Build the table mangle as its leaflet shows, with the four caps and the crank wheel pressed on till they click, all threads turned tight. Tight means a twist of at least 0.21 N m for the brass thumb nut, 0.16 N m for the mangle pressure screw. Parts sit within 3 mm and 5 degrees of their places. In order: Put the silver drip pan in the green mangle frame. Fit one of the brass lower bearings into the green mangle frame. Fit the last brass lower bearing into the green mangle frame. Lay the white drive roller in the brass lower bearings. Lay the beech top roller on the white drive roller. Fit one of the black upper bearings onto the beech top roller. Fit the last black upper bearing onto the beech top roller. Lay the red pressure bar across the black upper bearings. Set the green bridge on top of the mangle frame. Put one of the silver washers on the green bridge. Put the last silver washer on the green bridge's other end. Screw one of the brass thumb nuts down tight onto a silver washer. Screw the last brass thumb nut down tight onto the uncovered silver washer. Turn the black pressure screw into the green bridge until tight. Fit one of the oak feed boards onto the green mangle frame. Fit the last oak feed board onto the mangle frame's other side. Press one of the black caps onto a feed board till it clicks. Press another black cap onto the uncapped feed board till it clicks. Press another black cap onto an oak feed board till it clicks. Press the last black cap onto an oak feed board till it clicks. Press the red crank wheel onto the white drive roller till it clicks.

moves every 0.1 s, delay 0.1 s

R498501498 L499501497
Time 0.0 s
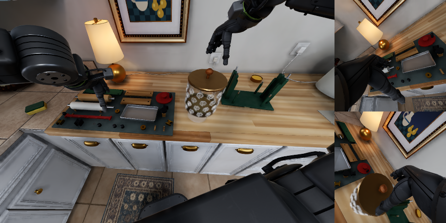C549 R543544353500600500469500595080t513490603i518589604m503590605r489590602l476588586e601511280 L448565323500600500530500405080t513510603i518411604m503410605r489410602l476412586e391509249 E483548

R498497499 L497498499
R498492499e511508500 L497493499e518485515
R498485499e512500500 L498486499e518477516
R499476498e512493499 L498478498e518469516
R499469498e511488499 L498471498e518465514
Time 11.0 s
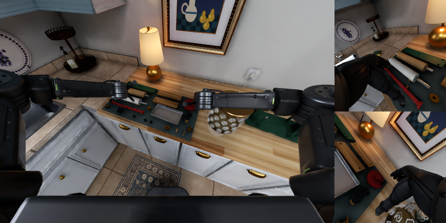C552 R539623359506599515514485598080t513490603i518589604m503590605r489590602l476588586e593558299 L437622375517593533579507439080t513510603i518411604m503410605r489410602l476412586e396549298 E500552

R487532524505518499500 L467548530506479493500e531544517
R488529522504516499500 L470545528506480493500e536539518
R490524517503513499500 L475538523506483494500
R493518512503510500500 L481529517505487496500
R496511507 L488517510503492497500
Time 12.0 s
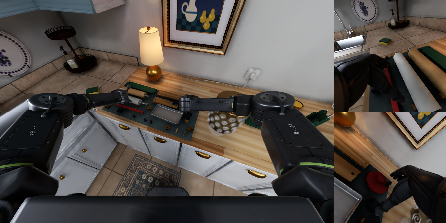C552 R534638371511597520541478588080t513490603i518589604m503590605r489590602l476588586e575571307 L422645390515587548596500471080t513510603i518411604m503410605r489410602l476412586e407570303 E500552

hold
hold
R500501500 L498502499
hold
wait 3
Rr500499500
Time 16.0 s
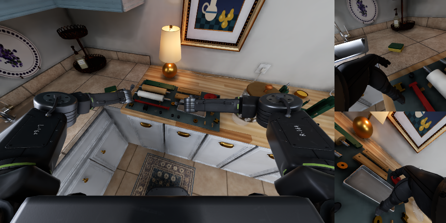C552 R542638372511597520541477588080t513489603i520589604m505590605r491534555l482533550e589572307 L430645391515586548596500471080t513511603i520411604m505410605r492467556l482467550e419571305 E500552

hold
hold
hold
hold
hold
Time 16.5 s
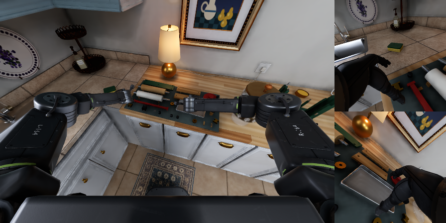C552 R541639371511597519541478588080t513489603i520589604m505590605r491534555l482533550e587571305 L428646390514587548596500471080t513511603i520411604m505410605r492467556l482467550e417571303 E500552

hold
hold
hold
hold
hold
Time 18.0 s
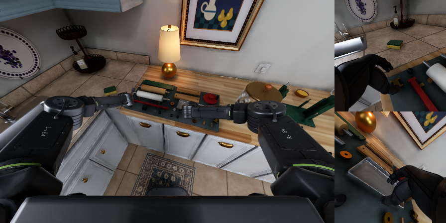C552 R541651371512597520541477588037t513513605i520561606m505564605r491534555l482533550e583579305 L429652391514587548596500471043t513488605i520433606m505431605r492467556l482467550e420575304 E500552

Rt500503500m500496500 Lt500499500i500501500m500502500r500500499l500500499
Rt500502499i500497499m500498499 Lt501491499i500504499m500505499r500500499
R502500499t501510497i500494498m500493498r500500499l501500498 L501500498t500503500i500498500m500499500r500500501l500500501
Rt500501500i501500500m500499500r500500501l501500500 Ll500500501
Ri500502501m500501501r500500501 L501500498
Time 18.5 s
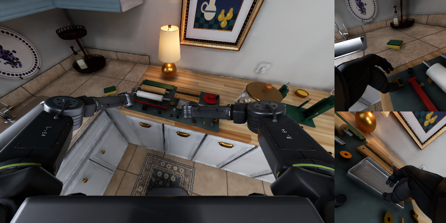C552 R541651371512597520541477588019t513523604i520555605m505556604r491534555l482533550e583579305 L429652391514587548596500471033t513483604i520437605m505436605r492466555l482467550e420575304 E500552

Rr500500501
hold
hold
R500507498e496499502 L500507499
R500513498 L500514498
R500519499 L500519498
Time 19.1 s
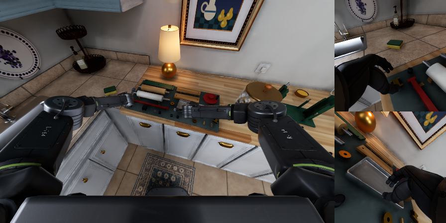C552 R541652371512597520541477588022t513522605i520557606m505556605r492534556l482533550e583579305 L429652390514587548596500471039t513487604i520435605m505434605r492466556l482467550e420575304 E500552

R500521499499500500500 L500521498500499500500
R501520499 L500521498
R500518498 L500519498
R500512498 L500513498
R500507498
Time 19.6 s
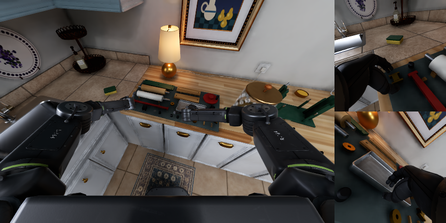C552 R541659371512597519541478588022t513522605i520557606m505556605r492534556l482533550e580583304 L429660390514587548596500472039t513487604i520435605m505434605r492466556l482467550e424582303 E500552

hold
hold
hold
Rt500506500i500494500m500495500
hold
Ri500494500m500494500
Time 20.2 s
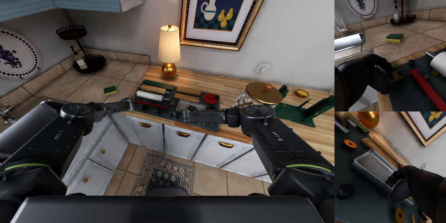C552 R541661371512597519541478588017t513524605i520554606m505554606r492534556l482533550e579584304 L429662390514587548596500472039t513487604i520435605m505434605r492466556l482467550e425583303 E500552

Rt500505500i500493500m500494500
Rt500505500i500494500m500494500
Rt500505500i500493500m500494500
Rt500505500i500494500m500498500
Rt500505500i500497499m500500499
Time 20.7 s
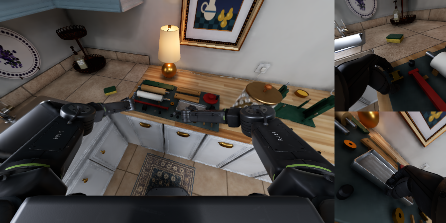C552 R541661371512597519541478588002t513532605i520546606m506547606r492534556l482533550e579584304 L429662390514587548596500472039t513487604i520435605m505434605r492466556l482467550e425583303 E500552

R500498499t500508497i499493498m499494497r500500499
R500493499t503524488i496486494m499486493r500500498l500500498
R501484499t506536475i493477488m498479487r500500497
R501475499t507540470i493476486m497478485e509482504
R501469499t507539471r500500498l501500498
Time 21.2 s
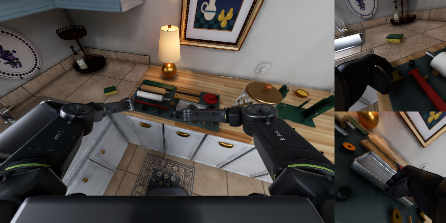C552 R541658371512597519541478588000t513535604i520543606m506545605r492534554l482533549e580583304 L429662390514587548596500472039t513487604i520435605m505434605r492466556l482467550e425583303 E500552

R500468499t508539472i493476486m497478485r500500498
R500474499r500500498l501500498
Rr500500498l500500498
R500493499
Rt508538472r500500498l500500498
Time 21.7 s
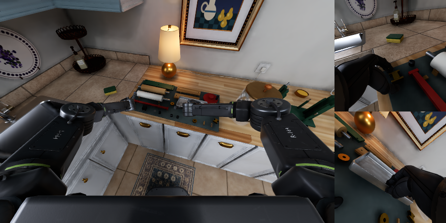C552 R541647371512598519541478588000t512535604i520543606m506545605r492533551l482533546e584576305 L429662390514587548596500472039t513487604i520435605m505434605r492466556l482467550e425583303 E500552

hold
hold
R495492500r500501498l500501499 Lt500495500i500505500m500504500
R489483501501499499500
R482472503501498499500e492484508 Lt500495500m500504500
R477465503501497500500e489475511 Lt500496500i500504500m500504500
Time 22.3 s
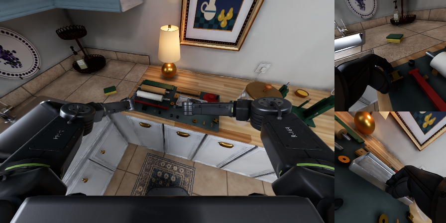C552 R540645371512597519541478589000t512535603i520543606m506545605r492534548l482534544e583575305 L429662390514587548596500472033t513484604i520438605m505437605r492466556l482467550e425583303 E500552

R473459504500496500500e486466513 Lt500496500i500504500m500504500
R472457504500496500500r500501499l500501499e482458514 Lt500496500i500504500m500504500
R472456505500496500500e477453514 Lt500496500i500504500m500504500
R472456505500496500500e477451512 Lt500501500i500499500m500504500
R472456505e474451508 Lt500498500i500501500m500501500
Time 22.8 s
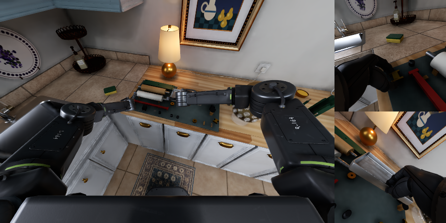C552 R529629373511597520536478590000t512535603i520543606m506545605r492535547l482535543e578562310 L429662390514587548596500472024t513480605i520443605m505442605r492466556l482467550e425583303 E500552

R472456504500497500500t509538473r499501500e473452505 Lt501492498i500503499m500502499r500500499l500500499
R473456504501496500500e475456502 Lt501485496i499506498m500504498r500500497l501500498
R473455505501496500500e475457499 Lt501484496i499507499m500506498
R473455505501496500500e477465498 Li499507498l501500498
R472455505500497500500e479472497 Lm499507498r500500498l501500498
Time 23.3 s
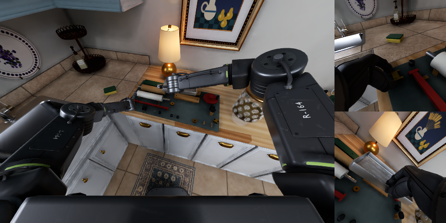C552 R517610376510597521531477592000t512535603i520543606m506545605r491536547l482535543e568542312 L429662390514587548596500472022t513478604i520443605m506443605r492466554l482467549e425583303 E500552

R472456504500496500500e481478497 Li499508498r500500498
R472456504500496500500e481481497 Lr500500498l500500498
R473457504501496500500e481483497
R474457504501496500500e480484497 Lr500500498l500500498
R475460503e480486496 L501495498
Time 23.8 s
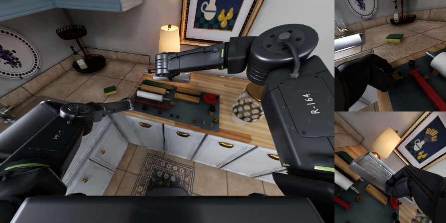C552 R505591378509597521526477594000t512535603i520543606m506545605r491536547l482535543e559532311 L429662390514587548596500472022t513478604i519443605m505443605r492466551l482467546e425583303 E500552

R478464503501497500500e481487496 L501489498
R482471502 L501477496500501501500r500499498l500499498e486479503
R487478501501498501500 L502466492499503501500e477470501
R493487500 L503455482499508503500e463460495
L505449470498513504500e452460486
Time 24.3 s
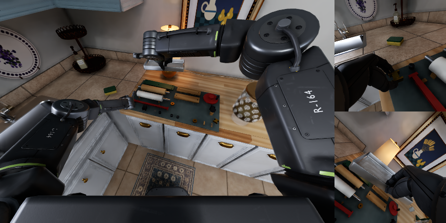C552 R496577380508597522523477595000t512535603i520543606m506545606r491536547l482535543e553527309 L429656389514587548596500471022t513478604i519443605m505443605r492466548l482466544e421577303 E500552

L507445463498517505500r499499499l500499500e448462478
L508443460498518506500
L508442459498519506500
L509442459497519506500
Re498500500 L509443459497519506500e466465470
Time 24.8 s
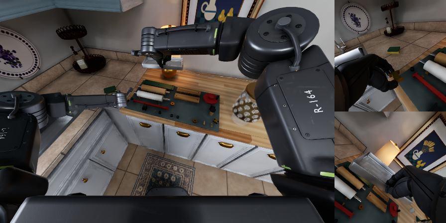C552 R495576380507597522522477595000t512535603i520543606m506545606r491536547l482535543e552527309 L432633375517589542587506451022t513478604i519443605m505443605r491465547l482465543e401562295 E500552

L509443460497519506500e471467469
L509443459498519506500e472470466
Rt510538472i492475485m497477484 L509443459498519506500e474474464
L509443459497519506500e476475463
L509443459497519507500e480477464
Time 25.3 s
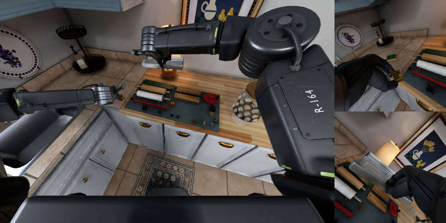C552 R495575380507597522522477595000t512535603i520543606m506545605r491536547l482535543e552527309 L435609359520592534570512429022t513478604i519443605m505443605r491465547l482465543e388549281 E500552

L509443459497519507500e482479463
L510443459497519506500
L510444459497519506500
L509444459497519506500
L509445460498519506500
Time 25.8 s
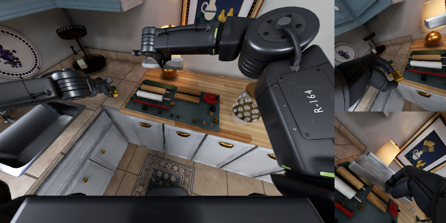C552 R495575380507597522522477595000t513535604i520543606m506545605r491536547l482535543e552527309 L439585342519595526547514413022t513478604i519443605m505443605r491465547l482465543e380541265 E500552

L509448462498518506500
L508456468498515505500
L506467475498512504500
L505480484
L503490492
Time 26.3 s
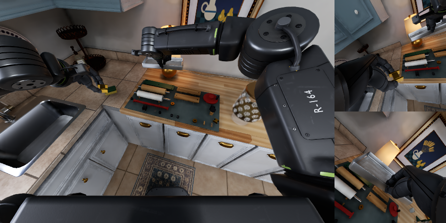C552 R495575381507597522522477595000t513535604i520543606m506545605r491536547l482535543e552527310 L442565328517597519525515404022t513478604i519443605m505443605r491465547l482465543e377540256 E500552

hold
hold
hold
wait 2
R502499498 L502500498
R503499497
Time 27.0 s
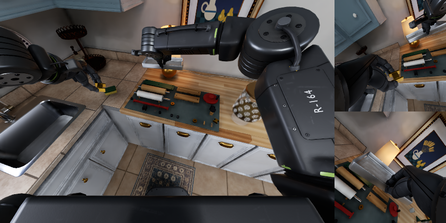C552 R495575381507597522522477595000t513535604i520543606m506545605r491536547l482535543e552527310 L442562326517597518522514403022t513478604i519443605m505443605r491465547l482465543e377539255 E500552

hold
hold
hold
hold
B500499500
B500494499
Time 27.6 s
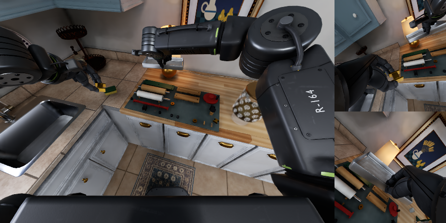C552 R495575380507597522522477595000t513535604i520543606m506545605r491536547l482535543e553527309 L442562326517597518522514403022t513478604i519443605m505443605r491465547l482465543e377539255 E500552

B501488497
R505500499500500500500 L505500498 B502482496
B502475495
B502469493
R503500498 Lt500486496r500499499 B503464492
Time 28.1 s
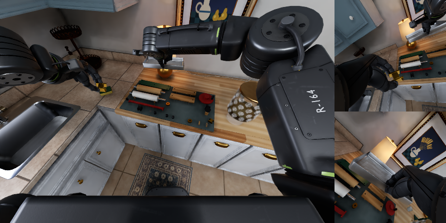C552 R496575380508597522522477595000t513535604i520543606m506545605r491536547l482535543e552527309 L443563326517597518522514403022t513478604i519443605m505443605r491465547l482465543e377539255 E500552

B503459491
B503453490
B504448489
B505444489
B505441487
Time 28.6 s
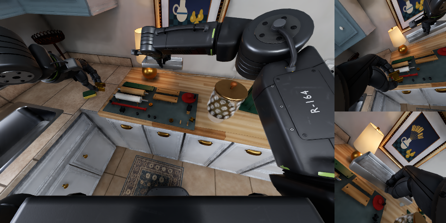C551 R493574383507597522522477595000t513535604i520543606m506545605r491536547l482535543e543528315 L440561329516597518522515403022t512478604i519444605m505443605r491464547l482465543e369540260 E500552

Rt510538473 B505438486
B505434486
B505432486
B504430485
B504429484
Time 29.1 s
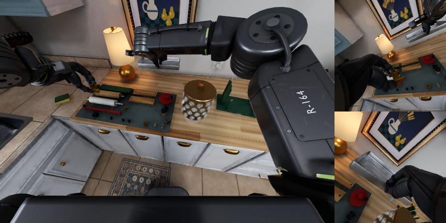C552 R489575379507597522522477595000t513535604i520543606m506545605r491536547l482535543e536526309 L436562325517597518522514403022t512478604i519444605m505443605r491464547l482465543e365543249 E500552

B505428484
B506427484
B506428484
B505429485
B505431486
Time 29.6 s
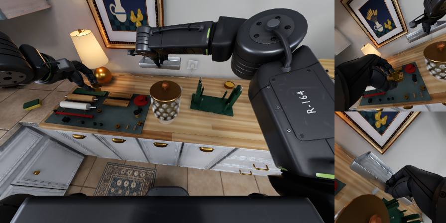C552 R492574381508597522522477595000t513535604i520543606m506545605r491536547l482535543e542527312 L439562327517597518522514403022t512478604i519444605m505443605r491464547l482465543e370541253 E500552

B505433486
B505435485
B504437486
Lt502486496m500507497 B504441487
B504446489
